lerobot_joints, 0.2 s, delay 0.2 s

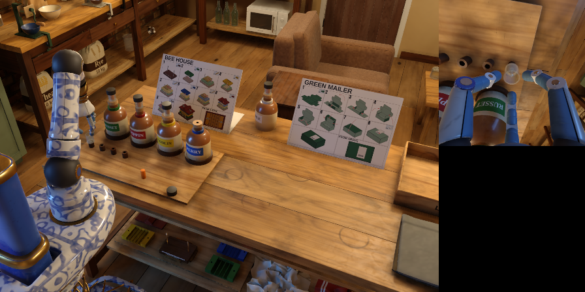R joints -19 31 20 101 -14 50 -22, 466 263 101, 0 0 -100, 38 92 0, 42, tips 0 -29 146, 25 15 147, -25 15 147. Torso joints 525. Base. Camera -624 -884 1118, 72 34 -60, 43 -90 0
{"j1.pos": -18.5, "j2.pos": 31.1, "j3.pos": 20.3, "j4.pos": 100.7, "j5.pos": -14.2, "j6.pos": 49.8, "j7.pos": -22.4, "grip.pos": 30, "thumb_x.pos": 0.0, "thumb_y.pos": -29.3, "thumb_z.pos": 146.5, "index_x.pos": 25.3, "index_y.pos": 14.5, "index_z.pos": 146.6, "middle_x.pos": -25.3, "middle_y.pos": 14.7, "middle_z.pos": 146.6, "t1.pos": 524.6, "forward.pos": 0.0, "left.pos": 0.0, "turn_left.pos": 0.0}

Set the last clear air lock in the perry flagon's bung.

{"j1.pos": -18.7, "j2.pos": 32.0, "j3.pos": 19.9, "j4.pos": 101.4, "j5.pos": -14.6, "j6.pos": 48.1, "j7.pos": -22.1, "grip.pos": 26, "thumb_x.pos": 0.0, "thumb_y.pos": -25.3, "thumb_z.pos": 146.5, "index_x.pos": 22.3, "index_y.pos": 13.0, "index_z.pos": 146.6, "middle_x.pos": -22.3, "middle_y.pos": 12.7, "middle_z.pos": 146.5, "t1.pos": 524.5, "forward.pos": 0.2, "left.pos": 0.0, "turn_left.pos": 0.0}
